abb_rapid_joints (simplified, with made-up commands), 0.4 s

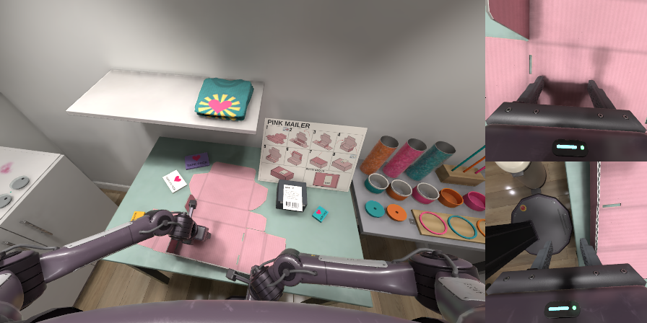R joints 29 32 -93 101 -38 -49 50, 214 -20 38, 4 18 -98, 98 -20 0, 49. L joints 24 43 -70 86 -32 -40 86, 406 186 17, 25 -5 -97, -20 -98 0, 80. Torso joints 930. Base. Camera 124 2 835, 62 1 -78, 2 -100 0
T_ROB_R: MoveAbsJ [28.6,32.4,-93.0,101.1,-38.3,-49.3,50.3], v10, fine, tool0;
T_ROB_R: g_MoveTo 49.5;
T_ROB_L: MoveAbsJ [24.3,43.1,-69.6,86.5,-32.2,-40.3,86.1], v10, fine, tool0;
T_ROB_L: g_MoveTo 80.0;
Set_torso [929.9];
Set_base [0.0,0.0,0.0];

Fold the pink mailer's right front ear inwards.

T_ROB_R: MoveAbsJ [32.2,29.4,-88.8,95.2,-45.0,-44.6,51.9], v150, fine, tool0;
T_ROB_R: g_MoveTo 49.6;
T_ROB_L: MoveAbsJ [24.1,41.8,-70.5,83.8,-30.4,-39.1,84.8], v30, fine, tool0;
Set_torso [929.1];
Set_base [-0.1,0.0,0.0];
